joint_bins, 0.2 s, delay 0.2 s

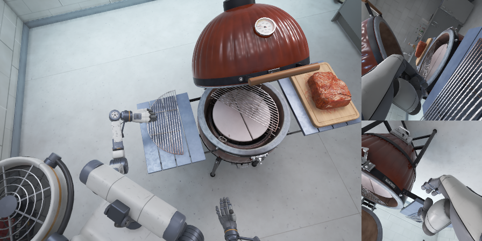R joints -45 13 33 113 91 -59 97, 287 -260 937, 81 59 9, 7 6 -100, 41, tips 21 44 80, 21 100 125, 4 99 125, -13 101 122, -38 122 87. L joints 13 16 38 85 -106 95 82, 449 293 980, 53 -26 -81, -30 84 -46, 0, tips 21 -44 80, 18 -48 125, 6 -44 74, -10 -40 66, -22 -38 60. Torso joints 689. Camera 144 -170 2108, 30 27 -91, 53 -84 -7

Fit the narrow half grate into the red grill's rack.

128 128 128 128 128 128 128 109 128 128 128 128 128 128 128 128 128 128 128 128 128 128 128 127 133 129 93 128 119 114 0 128 128 128 128 128 128 128 128 128 128 128 128 128 128 128 128
